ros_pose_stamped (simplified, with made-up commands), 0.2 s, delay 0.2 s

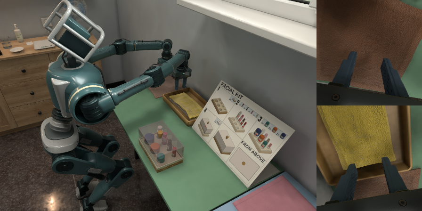R 608 -38 106, -1 1 -100, -100 -1 1, 41. L 608 147 103, -1 1 -100, -100 0 1, 41. Base. Camera -47 -1031 823, 37 72 -59, 89 -45 1
right_pose: {position: {x: 0.6080, y: -0.0382, z: 0.1058}, orientation: {x: -0.710, y: 0.704, z: 0.008, w: 0.001}}
right_gripper: {position: 0.0411}
left_pose: {position: {x: 0.6081, y: 0.1471, z: 0.1026}, orientation: {x: -0.709, y: 0.705, z: 0.008, w: 0.003}}
left_gripper: {position: 0.0410}
base: {forward: 0.0000, left: 0.0000, turn_left: 0.000}

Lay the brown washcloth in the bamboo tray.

right_pose: {position: {x: 0.6081, y: -0.0375, z: 0.1058}, orientation: {x: -0.710, y: 0.704, z: 0.007, w: 0.001}}
left_pose: {position: {x: 0.6081, y: 0.1475, z: 0.1025}, orientation: {x: -0.709, y: 0.705, z: 0.007, w: 0.002}}
base: {forward: 0.0000, left: 0.0528, turn_left: 0.000}
